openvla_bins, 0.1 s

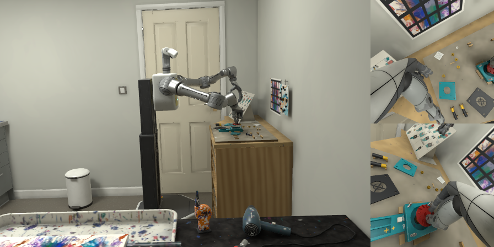R 412 -11 2519, 4 98 18, 66 -16 74, 0, tips 17 38 133, 18 60 135, 7 49 68, -11 47 60. L 417 -222 2739, -40 91 5, -90 -39 -18, 104, tips 9 10 133, 25 -112 135, 7 -113 135, -11 -113 131. Base. Camera 1437, -4 -98 -18

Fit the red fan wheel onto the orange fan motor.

128 135 130 128 128 128 0 128 124 130 128 132 130 128 128 128 128 128 128 128 128 128 128 128 128 255 128 128 128 128 128 128 128 128 128 128 128 128 128 128 128
